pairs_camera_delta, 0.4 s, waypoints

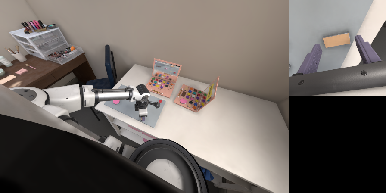R -12 119 642, 1 61 79, 9 79 -61, 68. Base. Camera 622, 0 -62 -78

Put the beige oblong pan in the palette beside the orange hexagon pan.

position x=-1 y=+11 z=+17 rotation rx=-0.1 ry=+0.0 rz=+0.0 | base forward=+0 left=+0 turn_left=+0.0
